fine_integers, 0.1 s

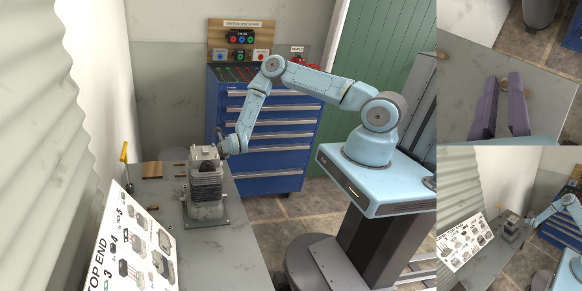R 561 -318 52, 42 -64 -64, -84 -54 0, 12. Camera 746 663 691, -18 -84 -51, -98 18 5
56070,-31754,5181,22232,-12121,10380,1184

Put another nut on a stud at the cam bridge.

56113,-31802,9781,22802,-11418,10644,0
